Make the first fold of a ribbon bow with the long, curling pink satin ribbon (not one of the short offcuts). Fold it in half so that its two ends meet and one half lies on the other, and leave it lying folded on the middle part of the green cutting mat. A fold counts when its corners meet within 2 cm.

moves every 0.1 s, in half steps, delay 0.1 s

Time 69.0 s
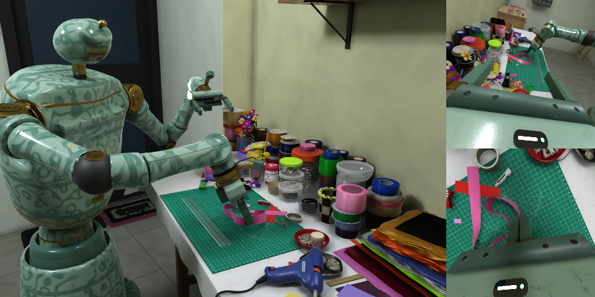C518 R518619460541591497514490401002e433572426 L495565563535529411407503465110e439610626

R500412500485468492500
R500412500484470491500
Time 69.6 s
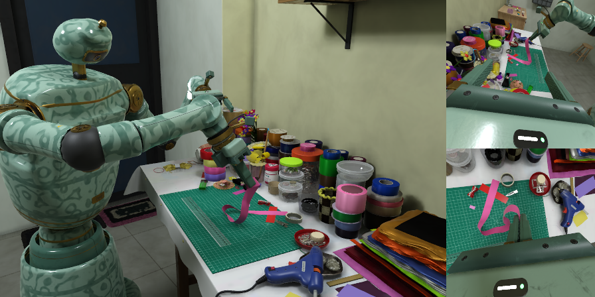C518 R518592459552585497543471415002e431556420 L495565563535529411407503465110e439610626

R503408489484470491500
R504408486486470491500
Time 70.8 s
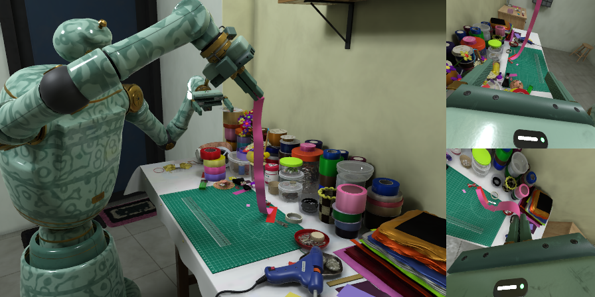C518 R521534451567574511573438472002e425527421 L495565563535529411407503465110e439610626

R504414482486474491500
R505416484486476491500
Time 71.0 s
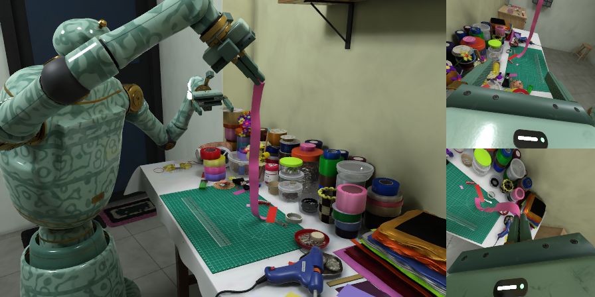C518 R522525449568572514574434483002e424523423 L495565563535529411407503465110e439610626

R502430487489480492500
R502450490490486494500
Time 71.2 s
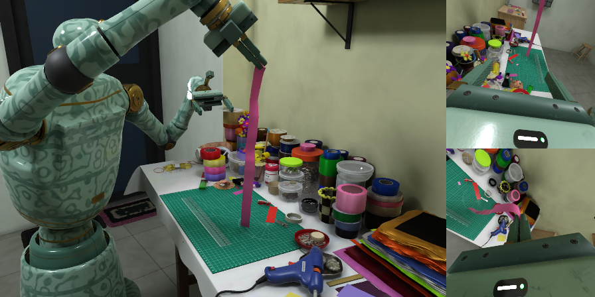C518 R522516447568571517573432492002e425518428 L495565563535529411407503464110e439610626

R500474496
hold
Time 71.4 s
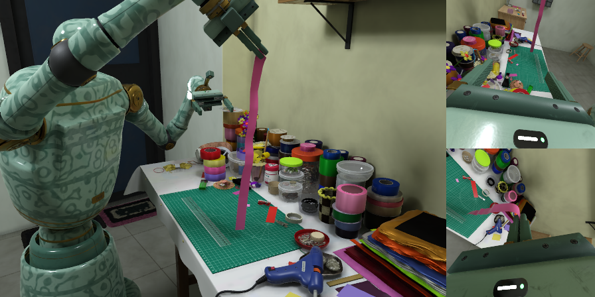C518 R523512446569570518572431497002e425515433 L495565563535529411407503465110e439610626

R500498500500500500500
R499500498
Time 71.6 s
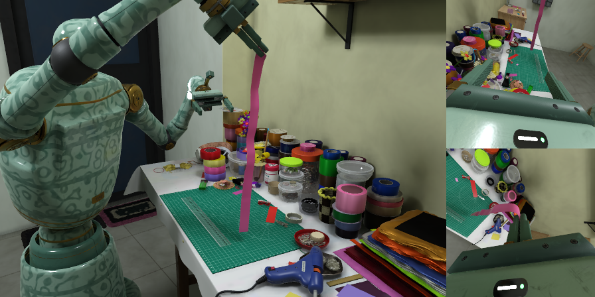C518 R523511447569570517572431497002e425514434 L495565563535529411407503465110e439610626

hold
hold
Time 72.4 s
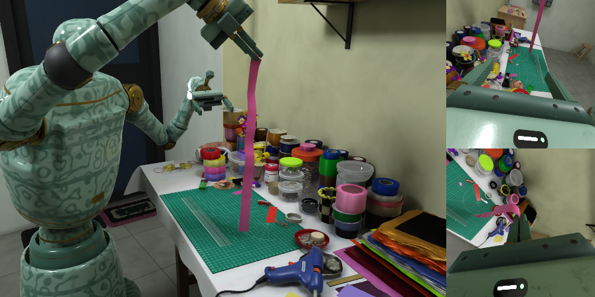C518 R520515455569570517572430497002e424516429 L495565563535529411407503465110e439610626

R473532582
R472536580e508520494
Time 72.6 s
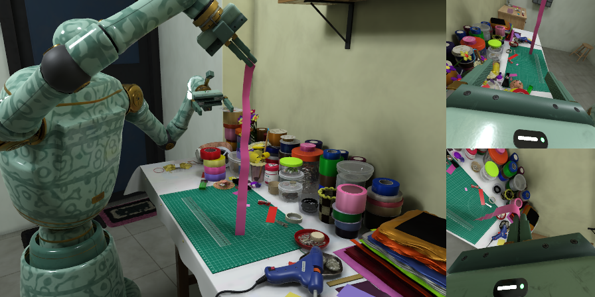C518 R517519463569570517572430498002e424517427 L495565563535529411407503465110e439610626

R473540578e510520497
R477548571
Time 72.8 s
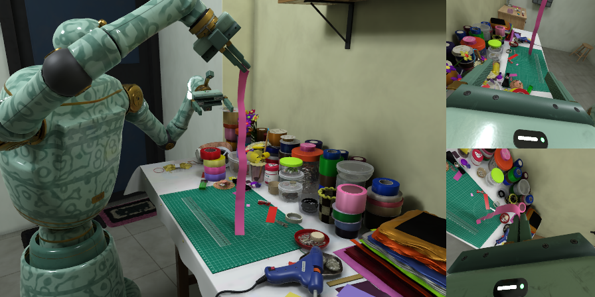C518 R514523472569570517572430498002e424519426 L495565563535529411407503465110e439610626

R476554569
R476560569
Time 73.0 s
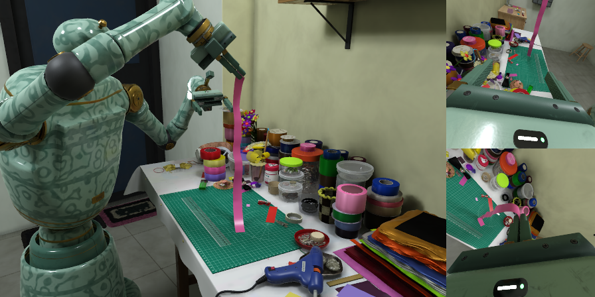C518 R512528479569571517572431497002e425521426 L495565563535529411407503465110e439610626

R478562569501498502500
R479566563503498505500
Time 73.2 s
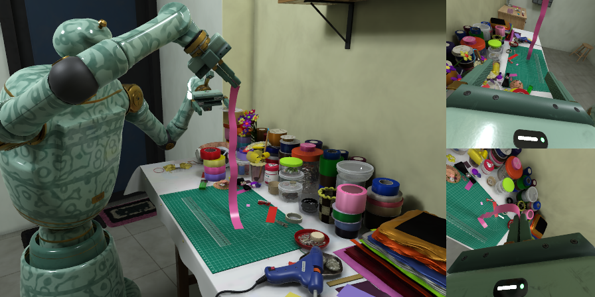C518 R510535487569571517572431497002e427523427 L495565563535529411407503465110e439610626

R479572559504498507500
R480576556503498510500
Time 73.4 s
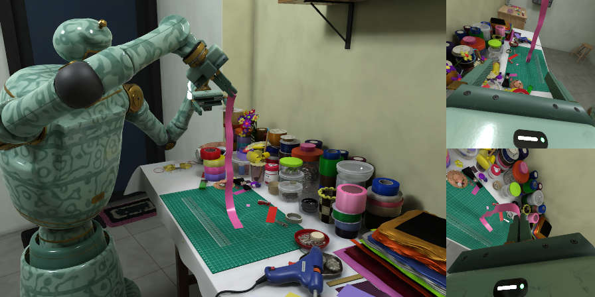C518 R508542493567572519573432497002e429525428 L495565563535529411407503465110e439610626

R482576555504498512500
R481576553504498512500
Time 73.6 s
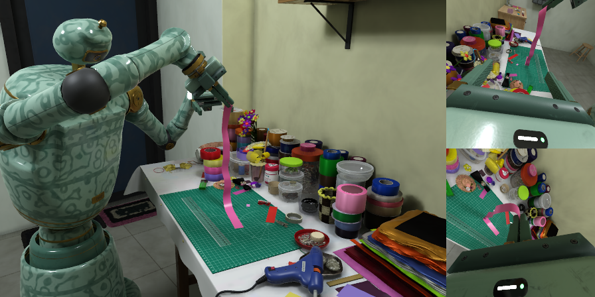C518 R506550499564574520576435497002e431528429 L495565563535529411407503465110e439610626

R481576553504498512500
R482578551504498512500
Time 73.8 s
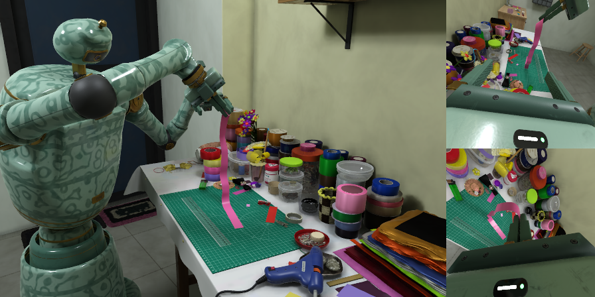C518 R504559505561576521579438496002e433532431 L495565563535529411407503465110e439610626

R483578550504498512500
R484576547503498510500
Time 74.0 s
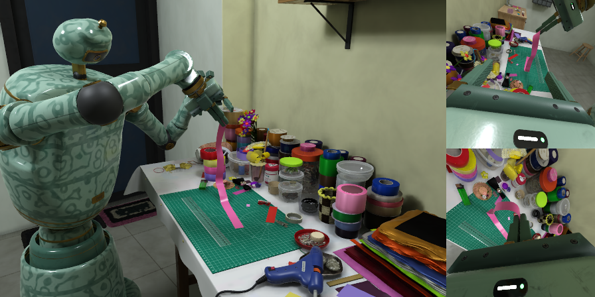C518 R502567510558579523581442496002e436536434 L495565563535529411407503465110e439610626

R485576544505498509500e519550524
R484578542506498511500
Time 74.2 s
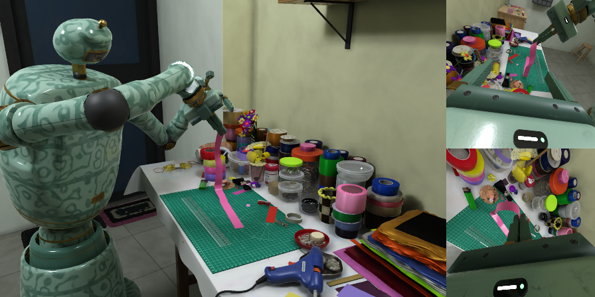C518 R500575515555580524583445495002e438540437 L495565563535529411407503465110e439610626

R484576542504498512500
R487560534502498508500
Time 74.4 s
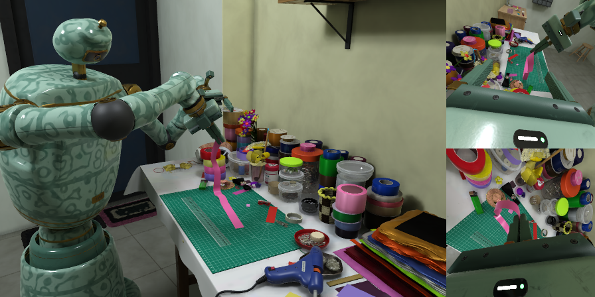C518 R499584519551582526585448495002e440545439 L495565563535529411407503465110e439610626

R491542525503498505500
R493522513502500504500
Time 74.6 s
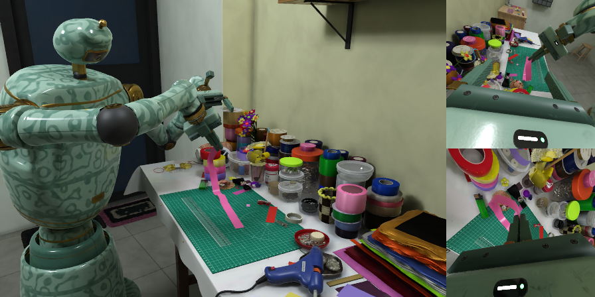C518 R498590523549583527587450495002e441549442 L495565563535529411407503465110e439610626

hold
hold
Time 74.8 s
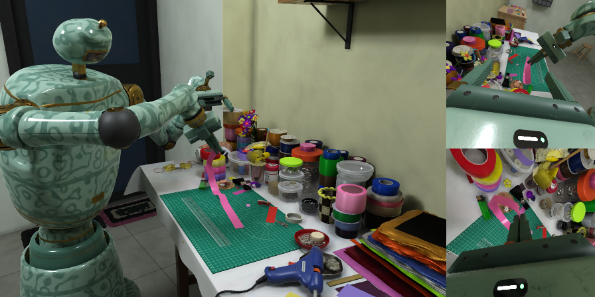C518 R497592524548583527587451494002e442551443 L495565563535529411407503465110e439610626

hold
hold
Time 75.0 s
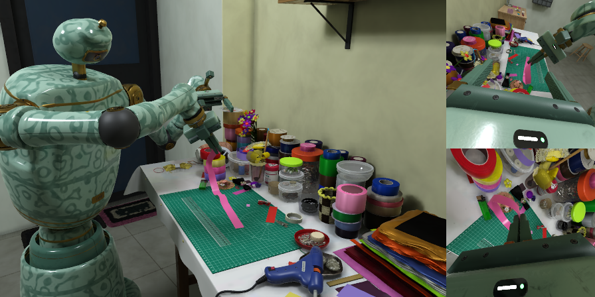C518 R497592524548583527587451494002e442551443 L495565563535529411407503465110e439610626

R500500500
hold
R500502491500498500500
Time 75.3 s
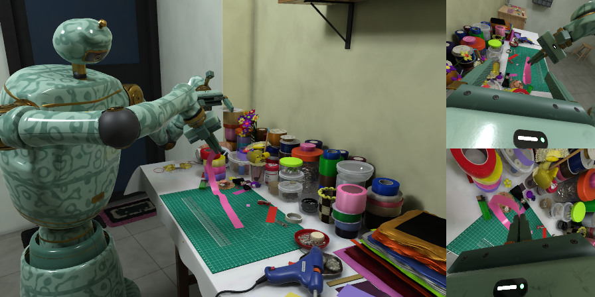C518 R497592524548583527587451494002e442551443 L495565563535529411407503465110e439610626

R502504474498496501500
R505510454499492503500
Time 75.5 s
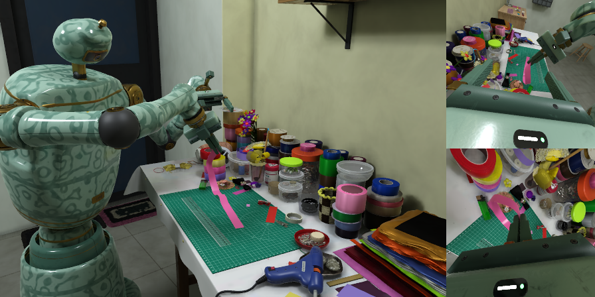C518 R497592524548583527587451495002e441551442 L495565563535529411407503465110e439610626

R508516434497488504500
R512518424497486504500
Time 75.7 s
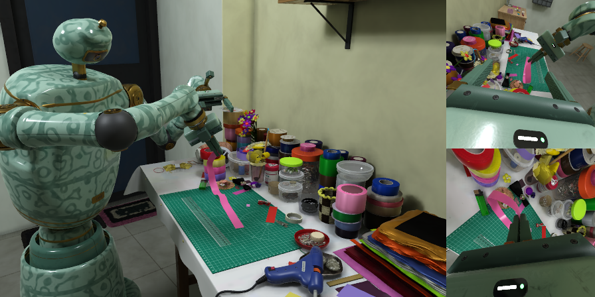C518 R498593519547584528588452497002e440552439 L495565563535529411407503465110e439610626

R513520418497484504500
R514520420497486504500
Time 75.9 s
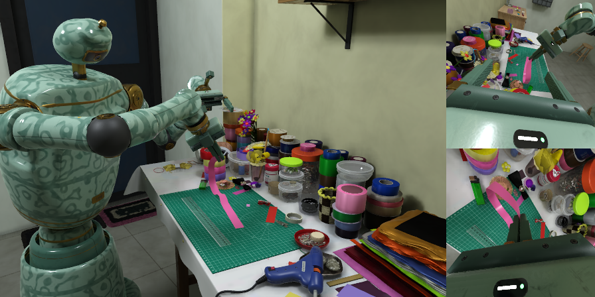C518 R499595511544585530588453502002e438554432 L495565563535529411407503465110e439610626

R517520421497486504500
R519522420497486504500
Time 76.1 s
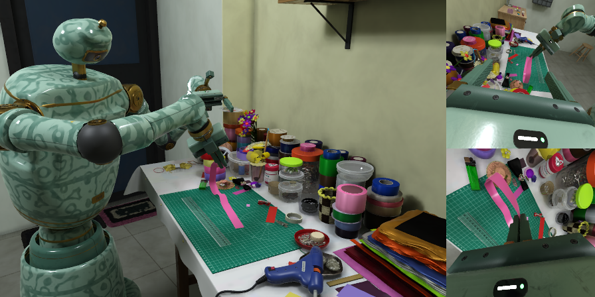C518 R501597502542585531589454508002e435555427 L495565563535529411407503465110e439610626

R520522422497488504500
R519524424497490504500
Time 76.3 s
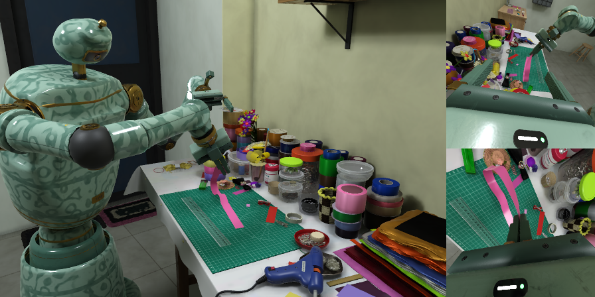C518 R503600494539586533589455513002e433557423 L495565563535529411407503465110e439610626

R520528431496490502500
R522534434496492502500
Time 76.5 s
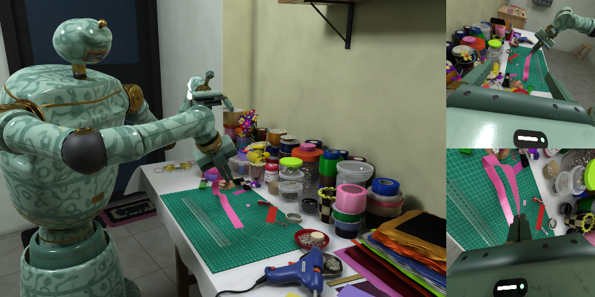C518 R505602486536587534589457516002e431558420 L495565563535529411407503465110e439610626

R522534434498494501500
R520536440498496501500
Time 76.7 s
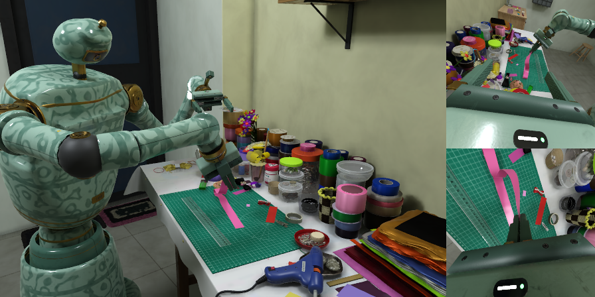C518 R508606479534587534588458520002e429560418 L495565563535529411407503465110e439610626

R516542449498496501500
R511546460
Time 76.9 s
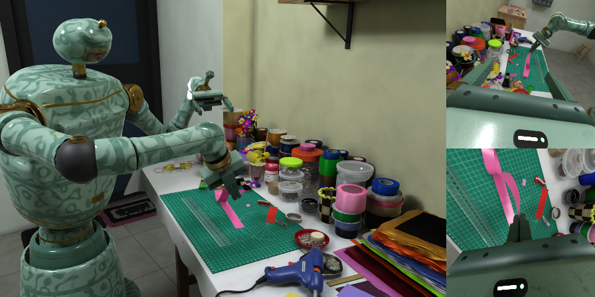C518 R510610472533588535588458521002e429562417 L495565563535529411407503465110e439610626

R504546473
R498542483
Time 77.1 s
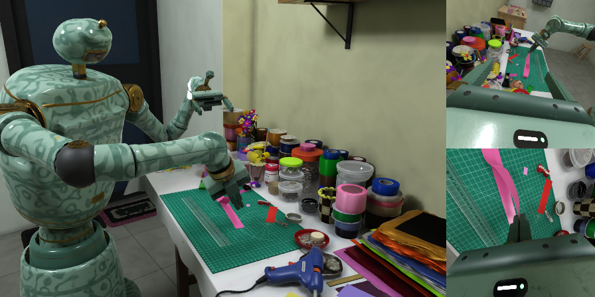C518 R511615468533588535588458522002e428564417 L495565563535529411407503465110e439610626

R494536492
R492528498
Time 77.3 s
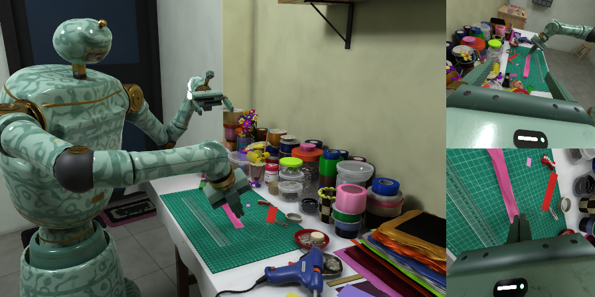C518 R511619466533588535588458522002e427567417 L495565563535529411407503465110e439610626

R493520499
R496510500
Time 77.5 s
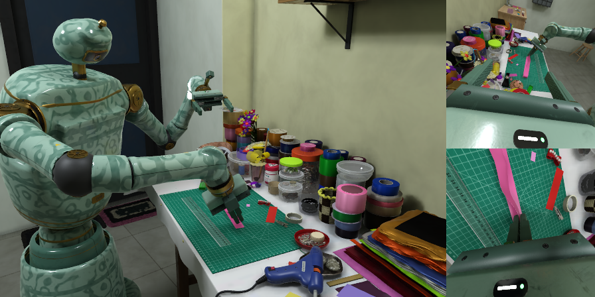C518 R511623466533588535588458522002e427568416 L495565563535529411407503465110e439610626

hold
R498500501
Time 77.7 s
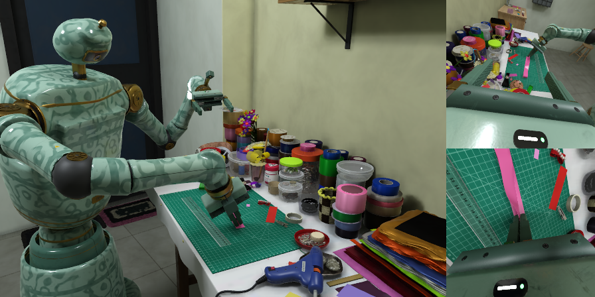C518 R510624466533588535588458522002e426569416 L495565563535529411407503465110e439610626

hold
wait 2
R495494498500500500510
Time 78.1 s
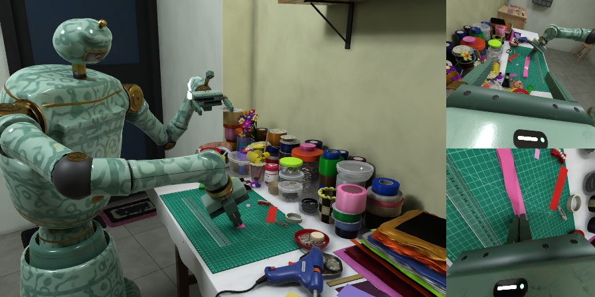C518 R510624466533588535588458522002e426569416 L495565563535529411407503465110e439610626

R490492498500500500522
R485492497
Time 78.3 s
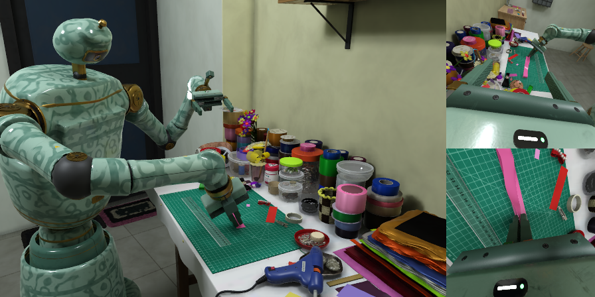C518 R510624466533588535588458522012e426569416 L495565563535529411407503465110e439610626

R479490495500500500511
R477484494
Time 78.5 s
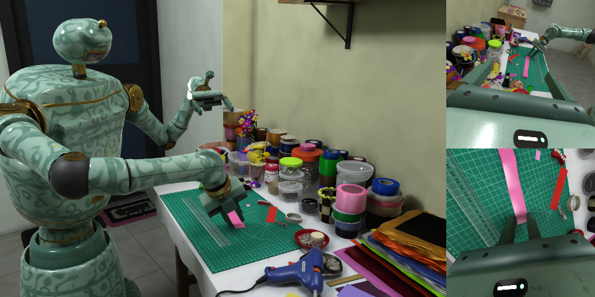C518 R508623465533588535588458522024e425569414 L495565563535529411407503465110e439610626

R477480494
R483470498
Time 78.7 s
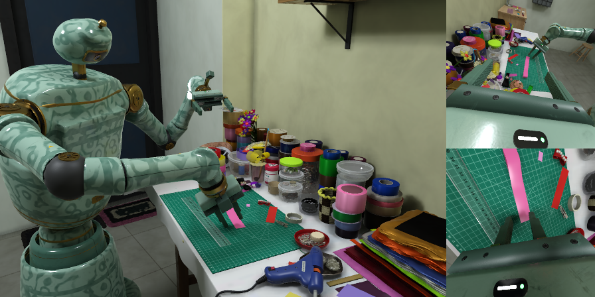C518 R506622465533588535588458522035e423568412 L495565563535529411407503465110e439610626

R489458501
R491452505
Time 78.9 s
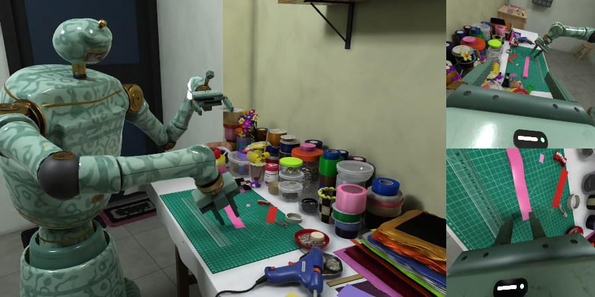C518 R504619464533588534588458522035e422567410 L495565563535529411407503465110e439610626

R493454504
R494470501
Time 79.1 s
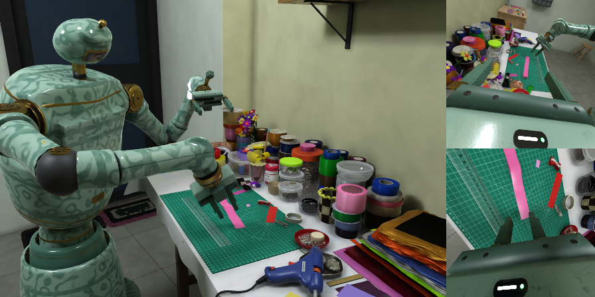C518 R503614465533588534588458522035e422564410 L495565563535529411407503465110e439610626

hold
hold
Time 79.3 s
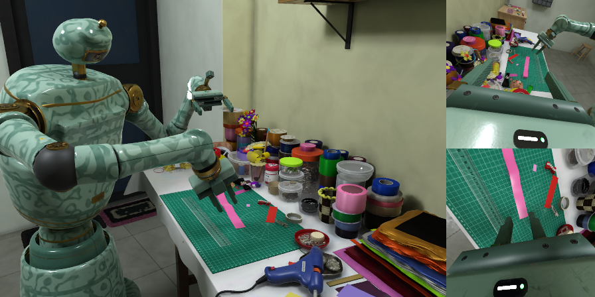C518 R503610465533588534588458522035e422562409 L495565563535529411407503465110e439610626

hold
R499500523502506504496
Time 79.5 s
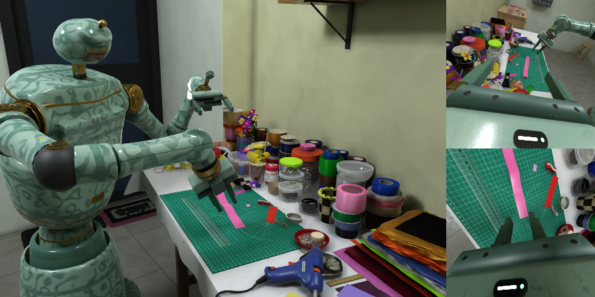C518 R503610465533588534588458522035e422562409 L495565563535529411407503465110e439610626

R497502549502514508489
R495502575501522511500e533506537
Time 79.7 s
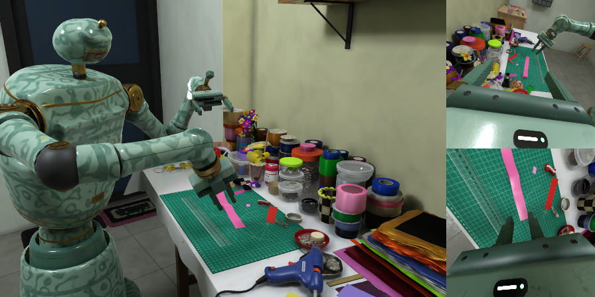C518 R502611468533588534589460519024e422562410 L495565563535529411407503465110e439610626

R493502594502528512492e542506550
R494504603503530514500e545500560
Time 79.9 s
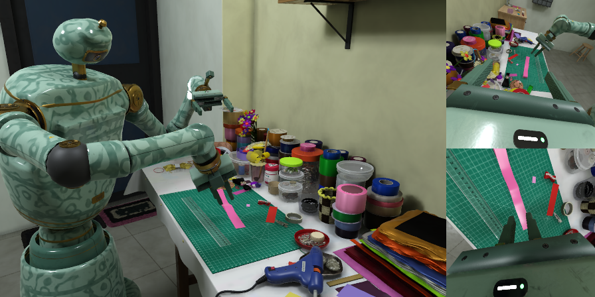C518 R502611476532589532592463511016e426562414 L495565563535529411407503464110e439610626

R494504608505530513494
R493504606505532513500
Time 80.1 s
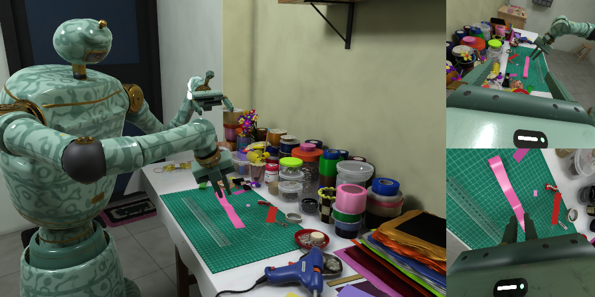C518 R501612487530591529595469500009e431562420 L495565563535529411407503465110e439610626

R493504606503532514491
R493502606503532514500
